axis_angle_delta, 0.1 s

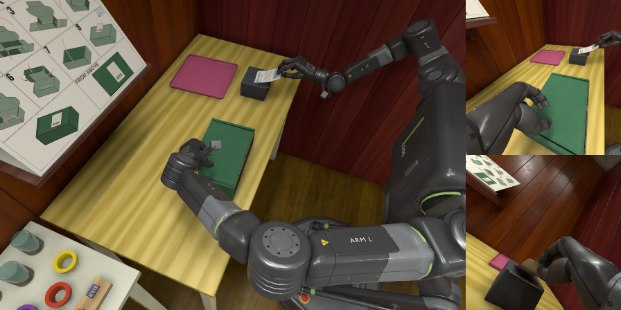R 493 -432 123, 86 4 -50, 50 3 86, 0, tips 15 41 123, 25 51 125, 6 53 125, -10 42 56, -22 42 51. L 578 87 141, -32 -39 -86, -72 69 -4, 21, tips 15 -28 125, 24 -64 125, 6 -65 125, -10 -40 66, -21 -39 59. Base. Camera 351 528 852, 19 -55 -81, -93 -37 4

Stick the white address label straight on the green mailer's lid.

right position: -1.0 0.8 3.2; rotation: -0.24 -0.38 0.90 0.1; thumb: 0.1 1.0 -0.3; index: -0.3 -0.7 -0.2; middle: -0.1 -0.5 -0.3; ring: -0.1 0.1 -0.1; little: 0.1 -0.1 0.1
left position: 0.0 0.0 0.0; gripper: 1.5; thumb: 0.0 -0.3 0.0; index: 0.0 0.3 0.0; middle: 0.0 0.4 0.0; ring: -0.1 0.0 0.0; little: 0.1 0.0 0.0
base: 0.0 0.0 0.0
